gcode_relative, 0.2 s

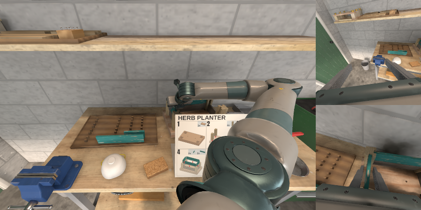R 446 -598 1031, 48 -38 -79, -61 -79 0, 34. L 332 328 1397, 76 -34 -55, -42 -91 -2, 128. Base. Head -49 35. Camera 110 -67 1488, 54 -61 -57, -75 -66 0

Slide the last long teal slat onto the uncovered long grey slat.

T1 G91 G1 X-0.1 Y0.1 Z18.0
